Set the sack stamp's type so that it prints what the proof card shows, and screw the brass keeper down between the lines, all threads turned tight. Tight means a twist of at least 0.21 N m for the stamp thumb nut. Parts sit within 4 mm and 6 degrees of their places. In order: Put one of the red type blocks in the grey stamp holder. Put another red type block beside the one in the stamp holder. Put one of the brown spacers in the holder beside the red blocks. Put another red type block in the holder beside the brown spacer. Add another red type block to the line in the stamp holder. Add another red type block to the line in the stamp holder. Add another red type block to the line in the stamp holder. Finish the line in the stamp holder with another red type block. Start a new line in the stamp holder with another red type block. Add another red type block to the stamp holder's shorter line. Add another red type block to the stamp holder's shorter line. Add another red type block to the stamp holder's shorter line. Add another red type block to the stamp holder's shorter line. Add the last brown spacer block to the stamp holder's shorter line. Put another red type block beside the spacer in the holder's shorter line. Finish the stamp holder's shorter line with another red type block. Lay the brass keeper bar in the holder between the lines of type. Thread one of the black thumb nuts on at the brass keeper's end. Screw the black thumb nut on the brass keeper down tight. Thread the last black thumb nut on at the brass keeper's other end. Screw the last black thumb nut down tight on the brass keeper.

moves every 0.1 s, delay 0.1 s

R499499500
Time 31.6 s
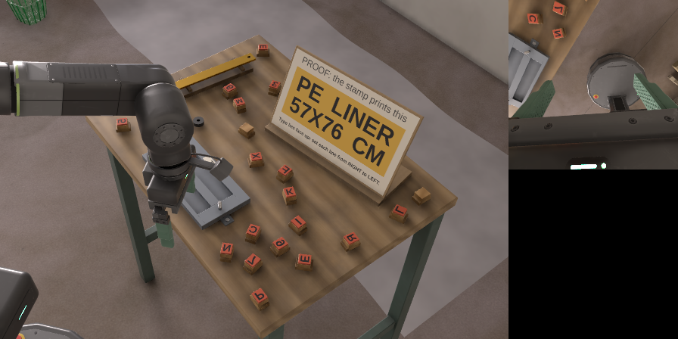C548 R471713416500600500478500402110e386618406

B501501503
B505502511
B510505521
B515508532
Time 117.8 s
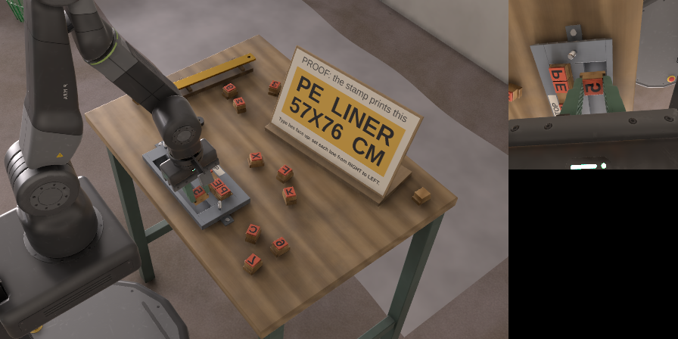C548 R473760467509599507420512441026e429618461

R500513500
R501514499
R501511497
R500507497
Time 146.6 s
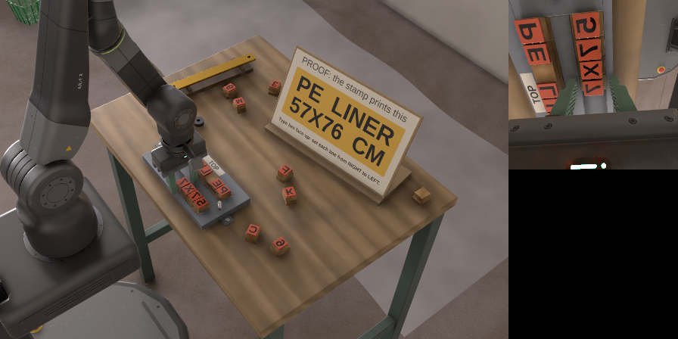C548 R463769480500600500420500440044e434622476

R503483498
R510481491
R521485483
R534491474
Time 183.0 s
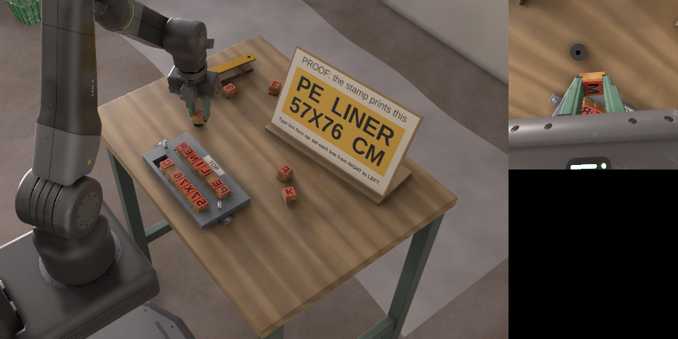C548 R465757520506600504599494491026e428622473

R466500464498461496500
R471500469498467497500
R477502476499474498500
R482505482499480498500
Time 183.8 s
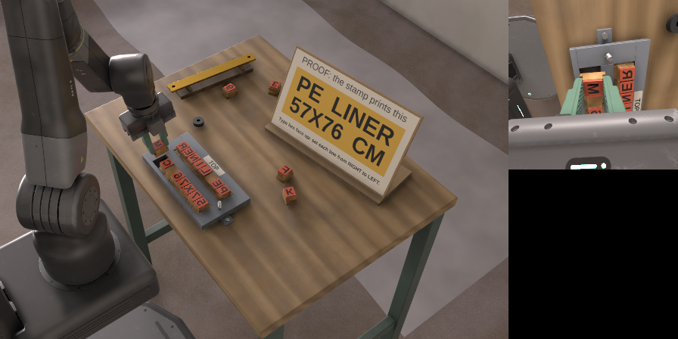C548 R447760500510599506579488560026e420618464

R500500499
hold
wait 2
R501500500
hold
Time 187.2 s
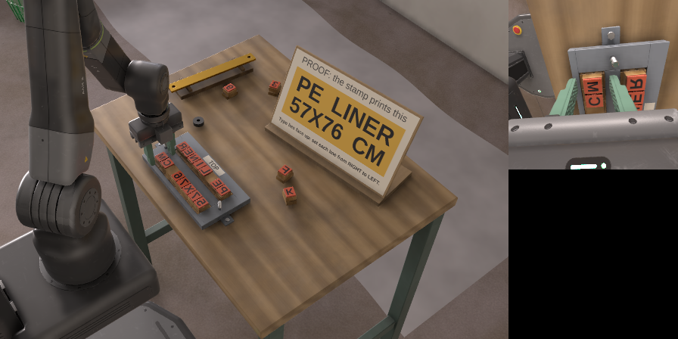C548 R449765500500600500579500561044e424622471

R513477525500487500500
R520482540500481500500
R526487549500476500500
R528489554500474500500
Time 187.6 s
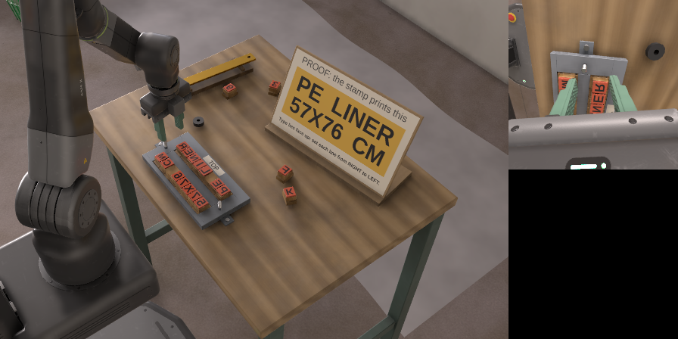C548 R457756517500600500559500580044e426622473

R528489555500473500500
R528489555500472500500
R528489554501473500500
R528489554501473499500
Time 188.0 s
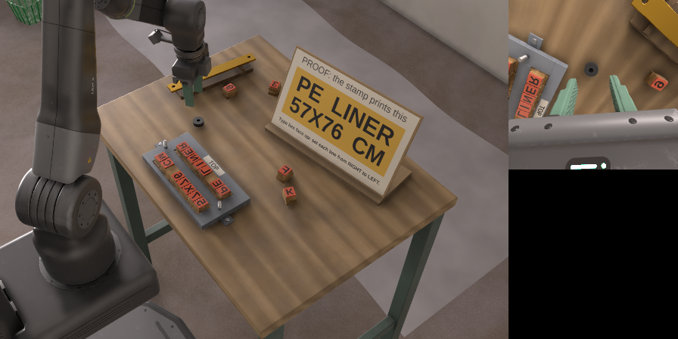C548 R469752542500600499521501598044e432630485

R528489554501473499500
R528489555501473500500
R528489554501473500500
R526489550501475500500
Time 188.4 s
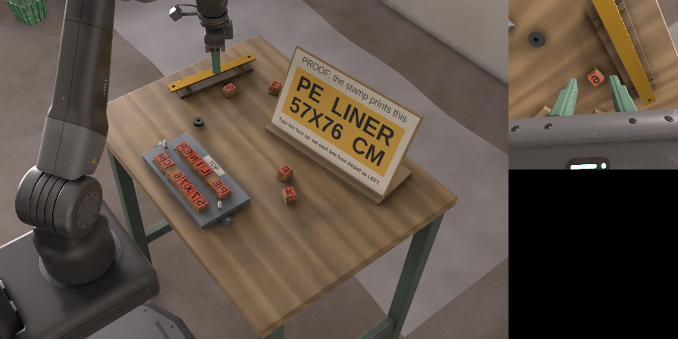C548 R481747567500600500479500598044e439641499

R524490545501478500500
R519491537501481499500
R515493528501485499500
R509495518501491500500
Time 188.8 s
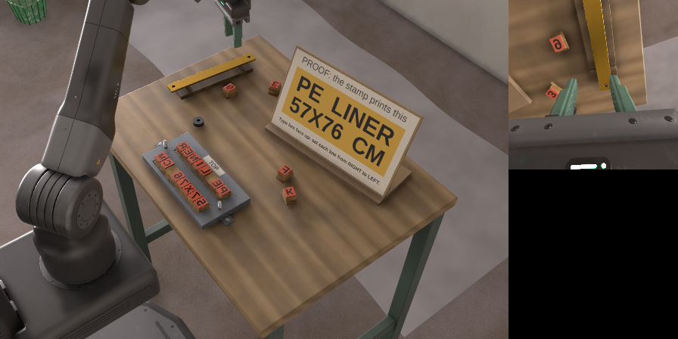C548 R490744584500600500452500588044e444653510

R506497510500495500500
R502498504
hold
hold
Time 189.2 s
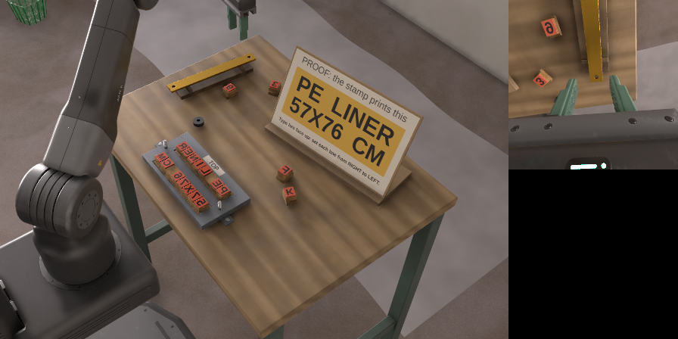C548 R491743588500600499448501585044e445657512

hold
R500499499
hold
R497502497
R492507494
R484514490501499500500
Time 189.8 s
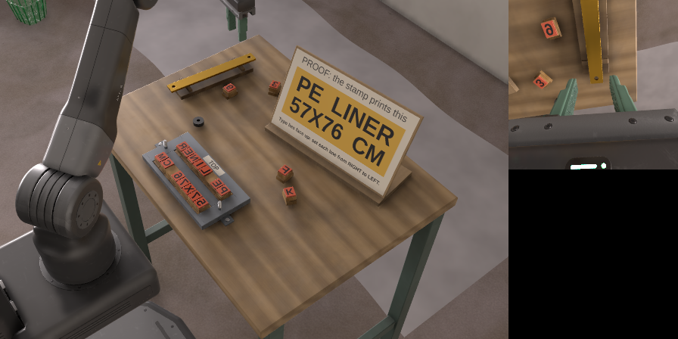C548 R490745587500600500448500585044e444656512

R476522485
R472527483
R471530483
R476530486
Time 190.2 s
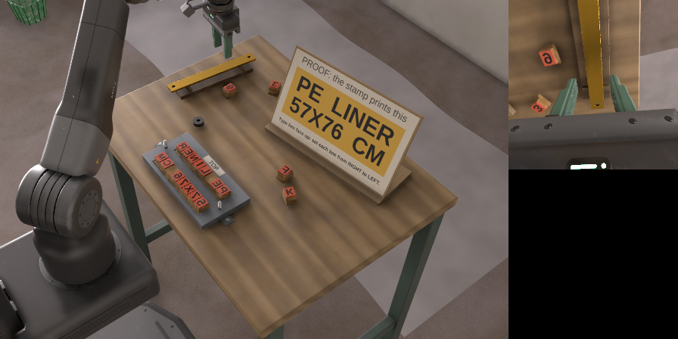C548 R478757580500600500447500585044e439651510

R485527491
R493521495
R498514497
R500507499
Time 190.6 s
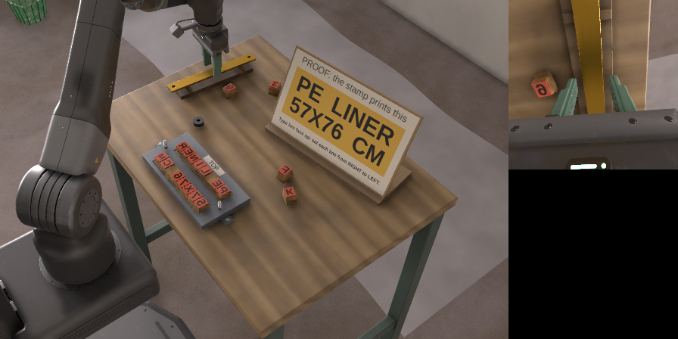C548 R474767578500600500447500585044e438653512

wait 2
R500498498500500500469
hold
R500499499
hold
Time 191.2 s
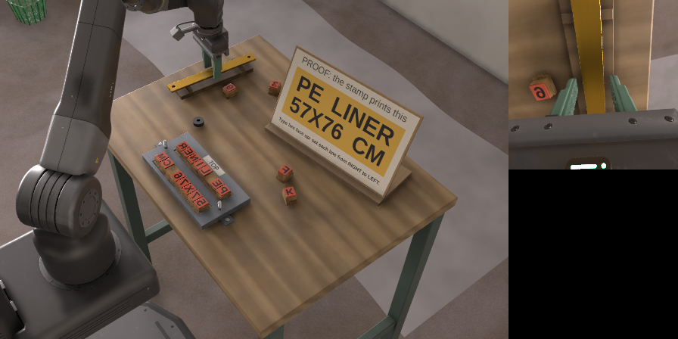C548 R474767578500600500447500585044e438654512

hold
hold
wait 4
R499498498
hold
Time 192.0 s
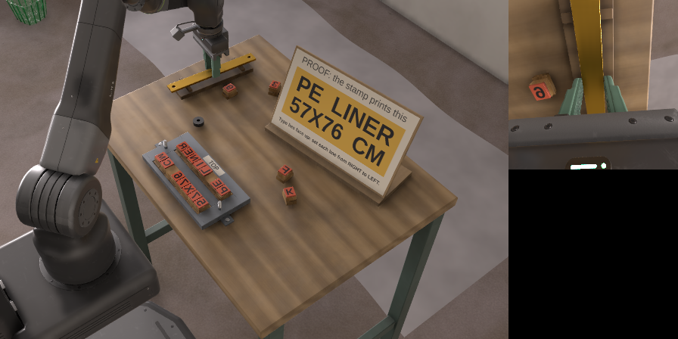C548 R474768578500600500447500585029e438654512

hold
hold
R499489498
R499480496500501500500
R499478486500506500500
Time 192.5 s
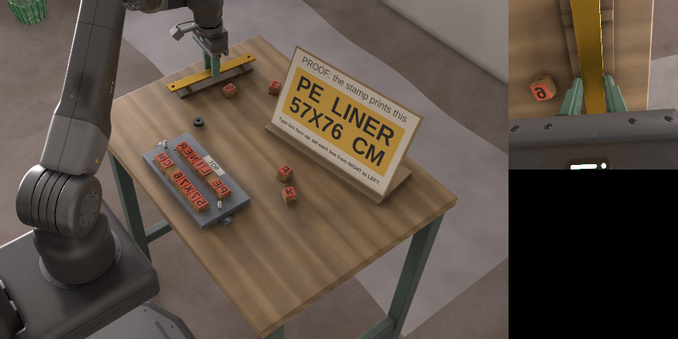C548 R474765577500600500447500585029e437651510

R498481475500512500500
R496486461500518500500
R495493449500523500500
R495497443500526500500
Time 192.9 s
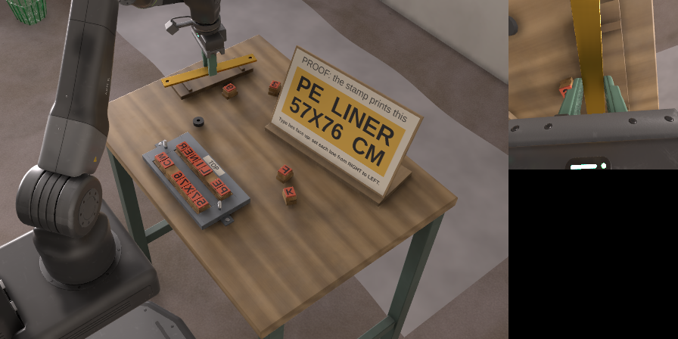C548 R473759564500600500467500595029e436640499

R494498440500527500500
R494498439500528500500
R494498439499528500500
R494498439499528500500
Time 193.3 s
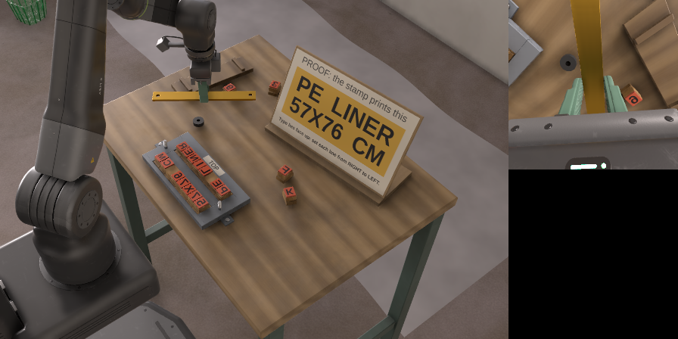C548 R471759538501600501510499600029e434630485

R494498439500528500500
R494498439500528500500
R494498440499528500500
R494499446499525500500
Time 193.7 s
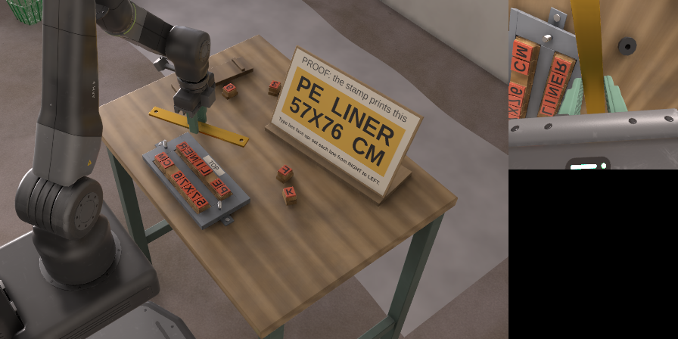C548 R469758511501600500551500586029e433622471

R495499453500522500500
R496499461500518500500
R497500470500513500500
R498503481499508500500
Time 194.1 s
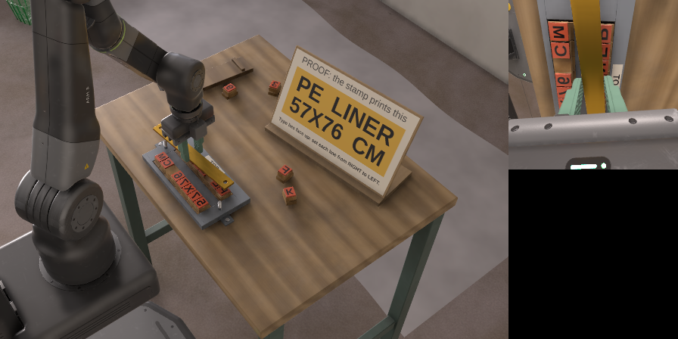C548 R467759491501600500576499565029e432619462

R499504490499505500500
R499502496
hold
hold
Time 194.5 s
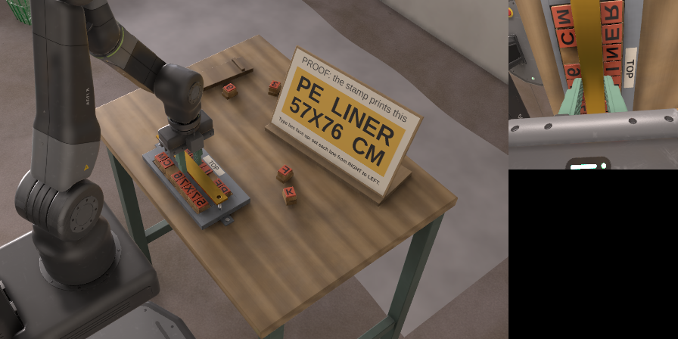C548 R467760487500600499580500560029e432619462

R500498499
R500499499
R500501499
R501503500
R501503500
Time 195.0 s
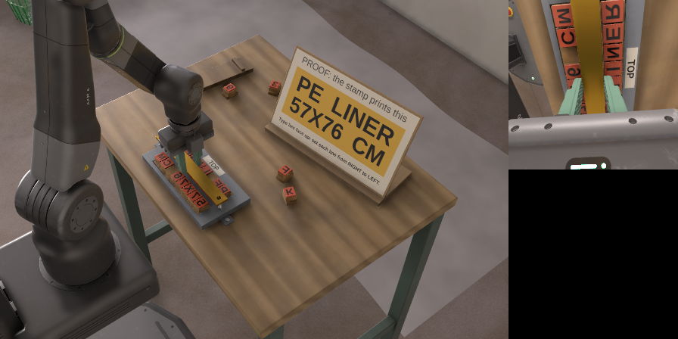C548 R467761487500600499580500560029e433620463

R500503500
R499503499
R499502499
R500502499501500501500
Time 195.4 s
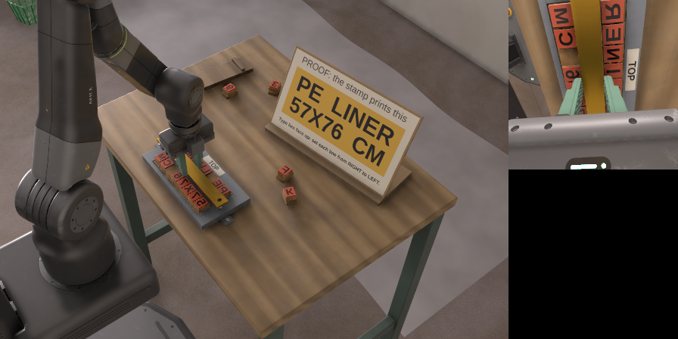C548 R467763487500600499580500560029e434621465

R500503500
R500503500
R499502499
hold
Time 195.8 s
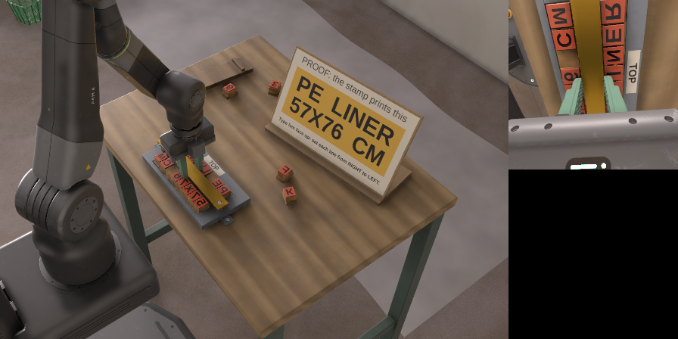C548 R467765487500600500580500560029e436622467

hold
R500499500
hold
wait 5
R500500500500500499515
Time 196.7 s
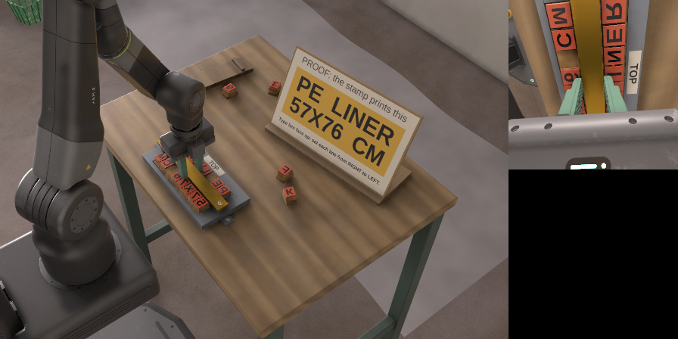C548 R467765487500600500580500560029e436622467

hold
hold
hold
hold
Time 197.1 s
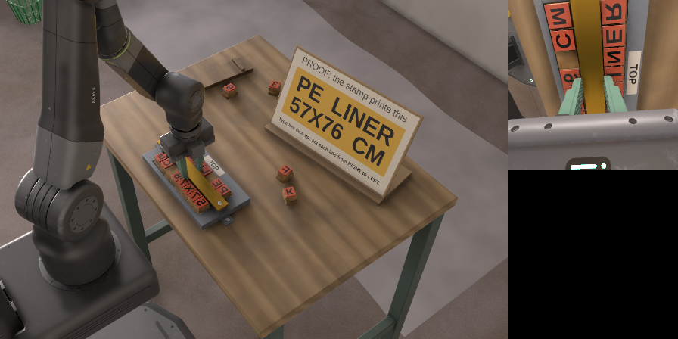C548 R467765487500600500580500560044e436622467

hold
hold
R499500499
hold
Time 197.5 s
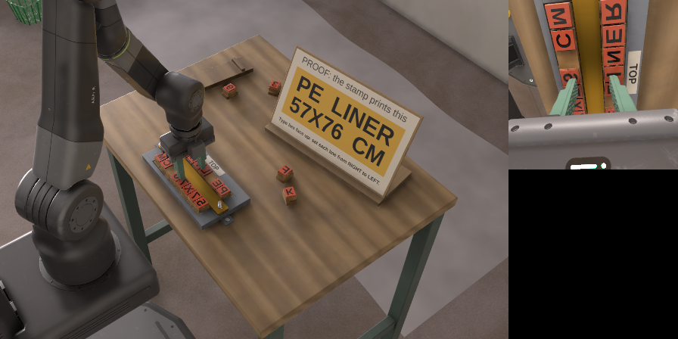C548 R467765487500600500580500560044e436622467

hold
hold
R500492502500499500500
R500486506500495500500
R501487516500487500500
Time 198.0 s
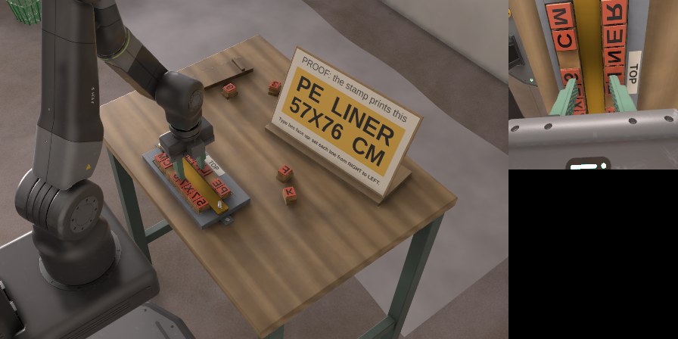C548 R467763488500600500579500562044e434620465

R501491528500479500500
R501495540500470500500
R502499548500463500500
R502500553500460500500
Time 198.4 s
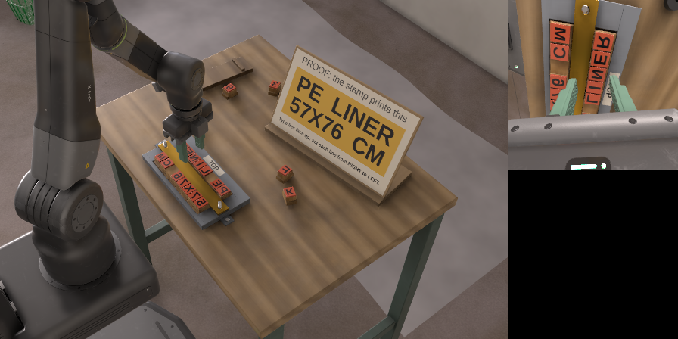C548 R467760502501600500550500586044e433623471

R502500552500461500500
R502499546500465500500
R502500539500470500500
R501502530501476500500
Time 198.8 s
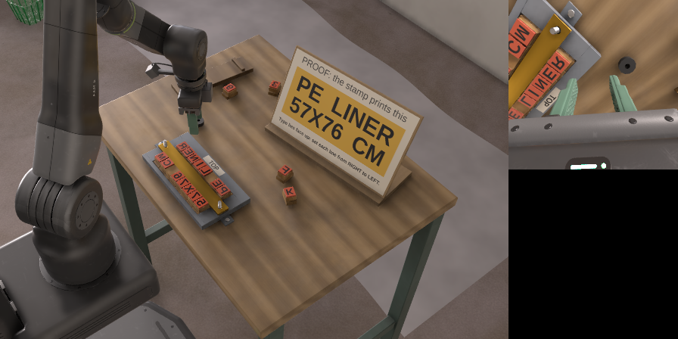C548 R468760524501600499496501600044e433628482

R500503523501482501500
R500505513501489500500
R501507505501495500500
R500504500
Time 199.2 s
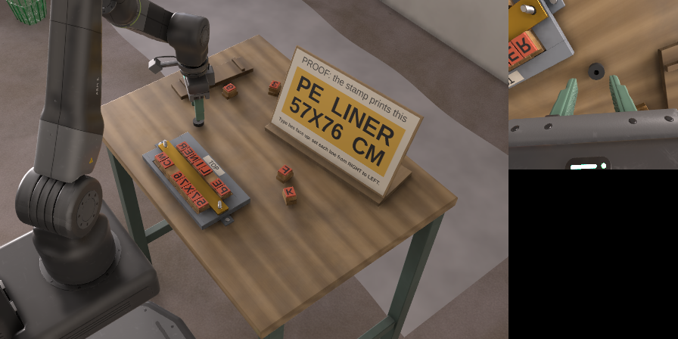C548 R468762533501600500472500596044e434631487

R500501499
hold
hold
R499505499
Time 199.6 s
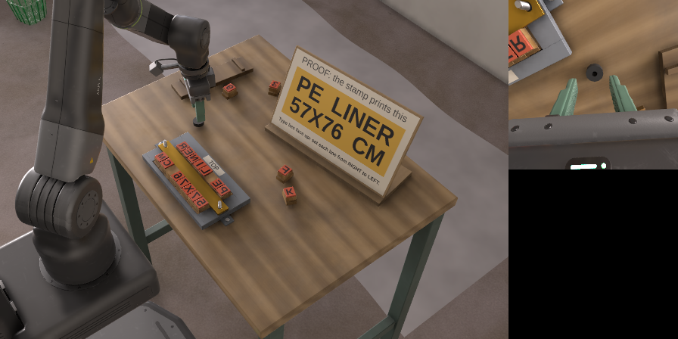C548 R468763534500600500472500596044e434631488

R498512500
R498515501
R499514500
R499510499
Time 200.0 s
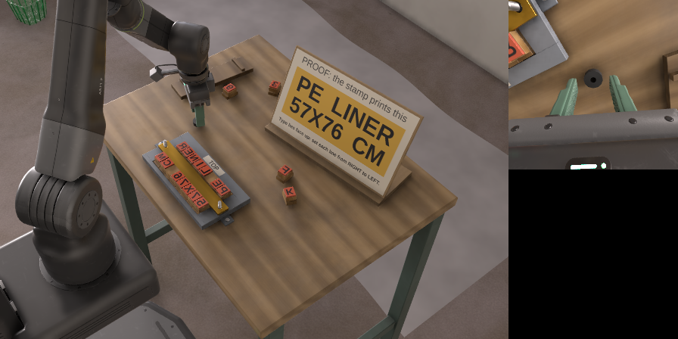C548 R467769534500600500472500596044e435634492

R499506499
hold
hold
R500499498500500500477
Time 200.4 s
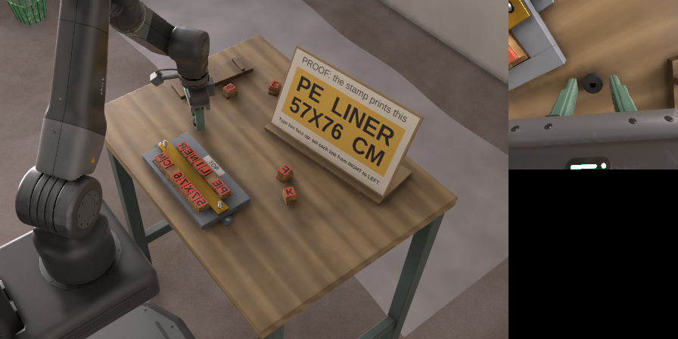C548 R467771534500600500472500596044e436635493

hold
R500499499
hold
hold
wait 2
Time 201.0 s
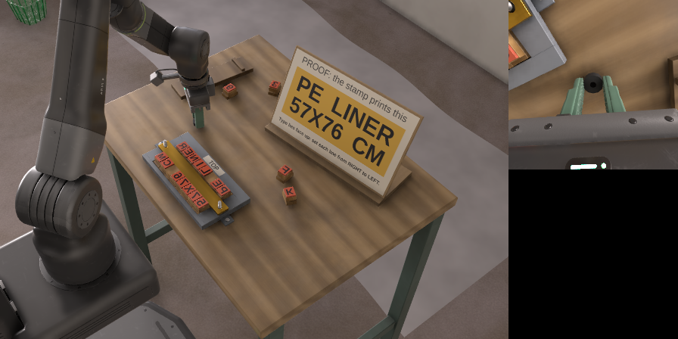C548 R467771534500600500472500596025e436635493

hold
R500488499500500500494
R499477498
R496471494500496500500
R492473488500491500500
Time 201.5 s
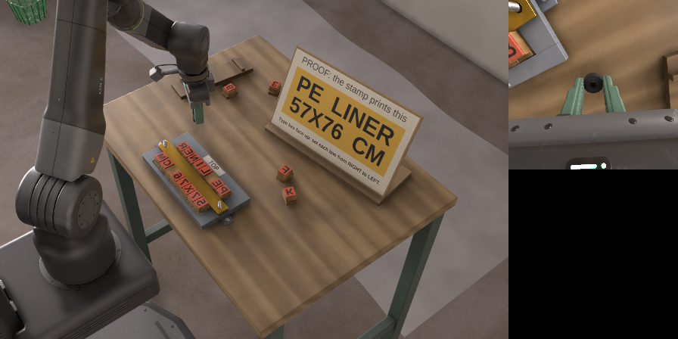C548 R467765534500600500471500596025e433631487

R484481478500481500500
R476489468500472500500
R472495463500468500500
R472499462500468500500
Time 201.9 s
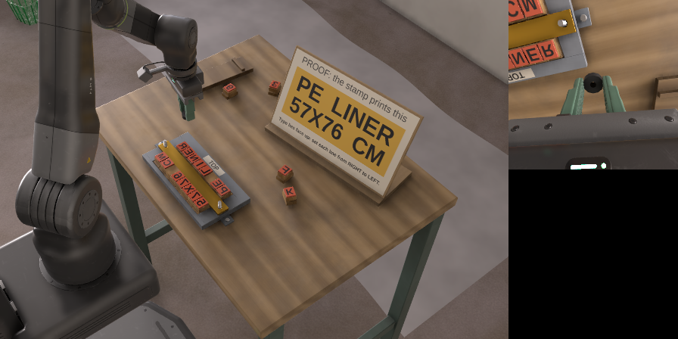C548 R459757523501600500441500581025e427624476

R476500468500473500500
R482500475500478500500
R488501483500485501500
R493501490500492501500
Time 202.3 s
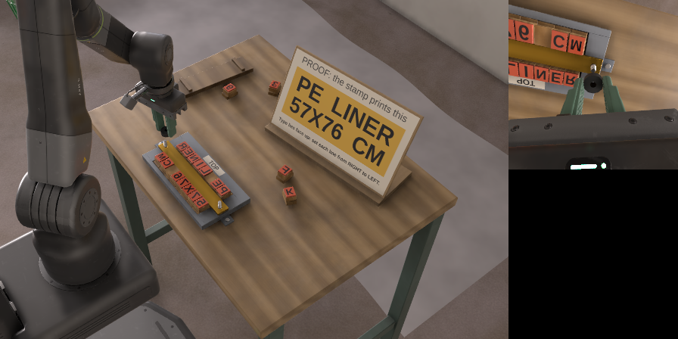C548 R450758510501600501415500552025e423620468

R497501495500497500500
hold
R500500500500500500500
hold
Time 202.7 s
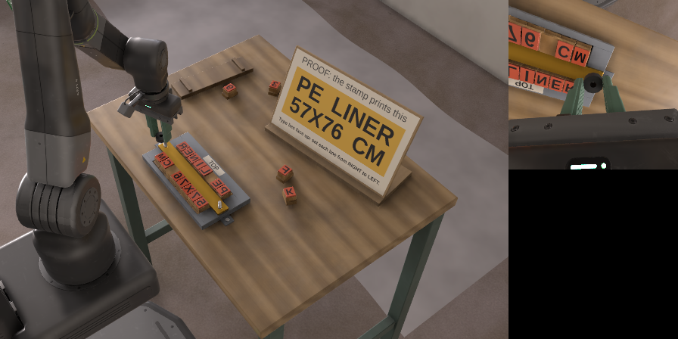C548 R448758508500600501412500548025e422620468

hold
R500499499
R501500500
R502501502
R503502503
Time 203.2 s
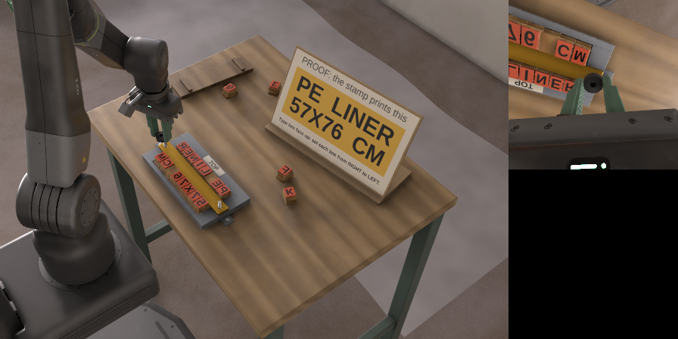C548 R449758509500600501412500548025e423620469

R502503503
R502504503
R501503502
R501503500
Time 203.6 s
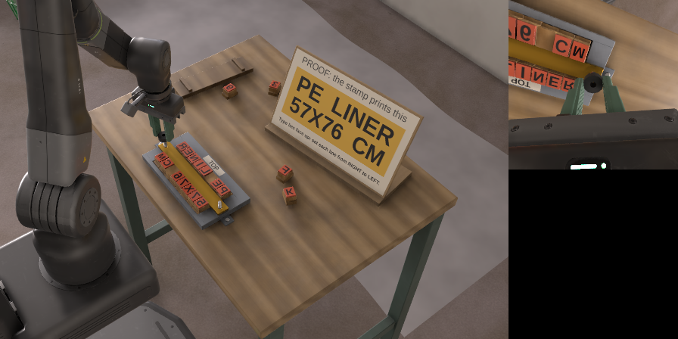C548 R449760510500600500412500548025e423621471

R500504499
R500504499
R500504499
R500504499
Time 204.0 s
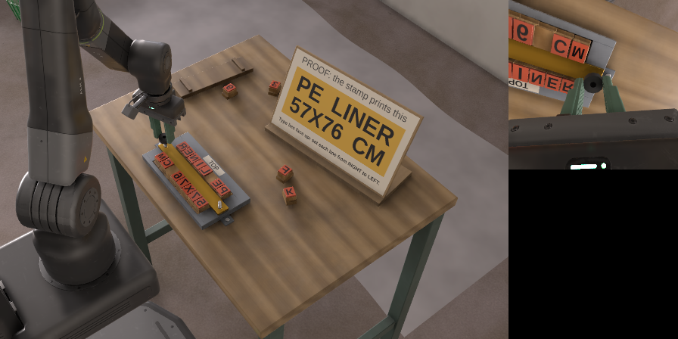C548 R450762510500600500412500548025e424622473

R500504500
R500504500
R500504499
R500503499
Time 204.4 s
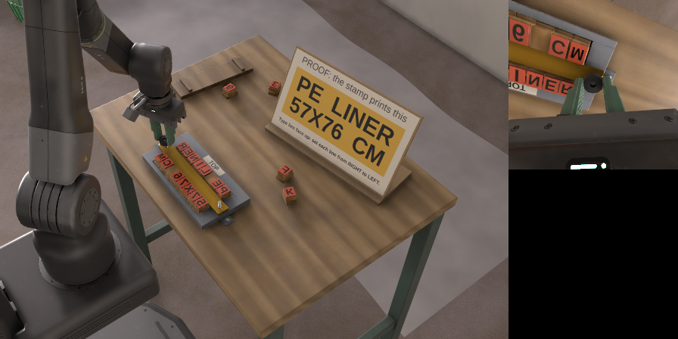C548 R450764510500600501412500548025e424623475

R500503499
R500499499
hold
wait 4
R500500499500525500500
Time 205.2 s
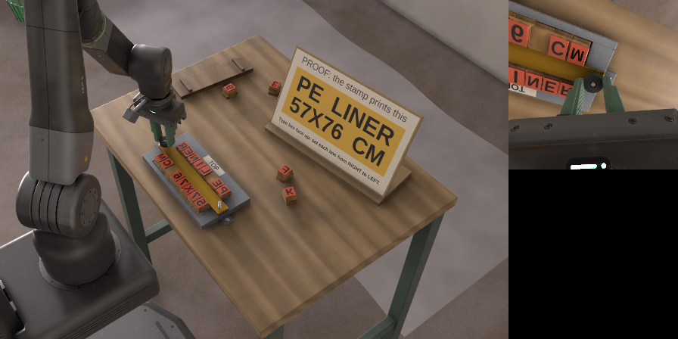C548 R450764510500600500412500548025e424623476

R500500499500549500500
R500500499500557500500
R500500499500558500500
R500500499500558500500
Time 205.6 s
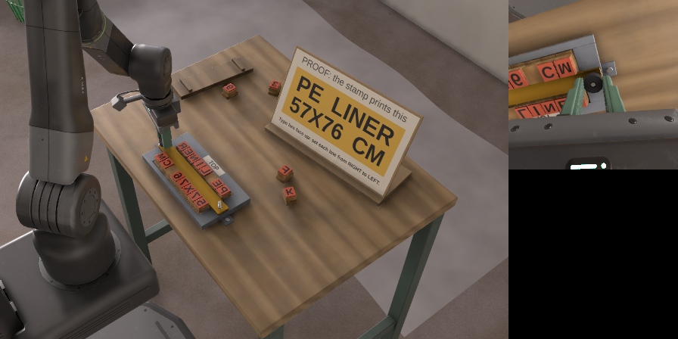C548 R450764510501600500464500593025e424623476

R500500499501558500500
R500500499501558500500
R500500499500558501500
R500500499500558501500
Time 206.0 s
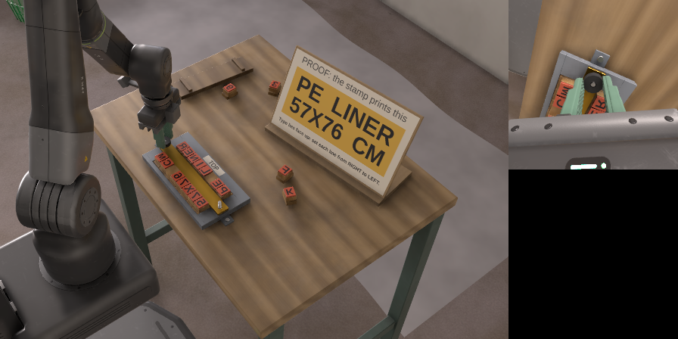C548 R450764510500600500559500580025e425623476

R500500499500558500500
R500500499500557500500
R500500499500557500500
R500500499500558500500
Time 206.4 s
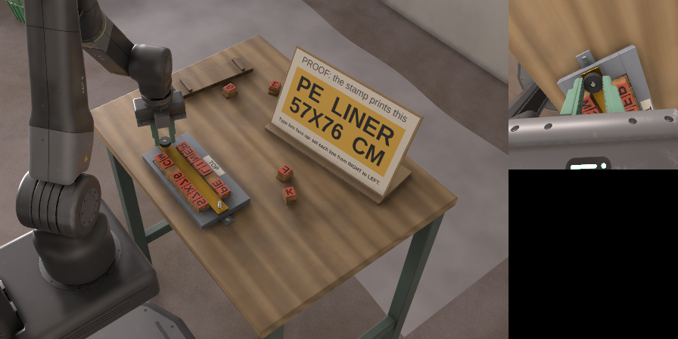C548 R450764510500600500600500505025e424623476

R500500499500558500500
R500500499500558500500
R500500499501558500500
R500500499501558500500
